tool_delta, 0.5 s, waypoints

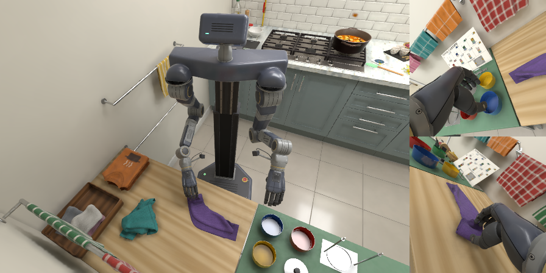R -116 1067 526, 9 93 -36, 23 -37 -90, 29, tips 15 25 124, 21 69 126, 4 69 125, -13 70 121, -27 71 109. L 234 896 417, -6 98 -17, 27 18 95, 47, tips 15 -16 125, 21 -78 125, 4 -78 125, -13 -78 122, -28 -80 109. Base. Camera 1899, -4 75 66, 100 6 0

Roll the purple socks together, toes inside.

R499491513493499502501t500500500m501500500l500500500 L500500500500500500499t500501500i500500500m500500500r500501499l499501500 B500500500
